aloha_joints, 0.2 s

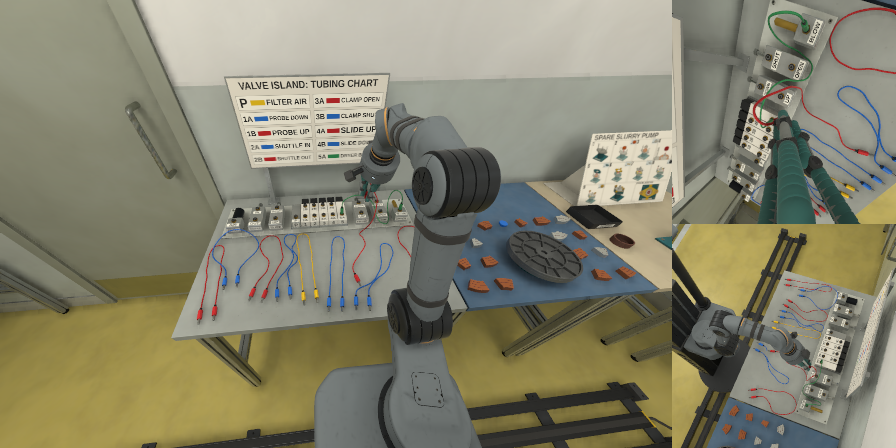R joints 10 -15 5 96 -18 65 13, 627 3 176, 40 2 -91, -40 -89 -20, 14. Torso joints 594. Base. Head -5 44. Camera 21 162 632, 72 -6 -69, -9 -100 0
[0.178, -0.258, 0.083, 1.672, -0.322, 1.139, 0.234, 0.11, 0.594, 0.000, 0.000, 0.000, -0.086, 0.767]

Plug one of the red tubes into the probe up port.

[0.158, -0.241, 0.060, 1.897, -0.239, 0.726, 0.424, 0.00, 0.594, 0.000, 0.000, 0.000, -0.086, 0.767]
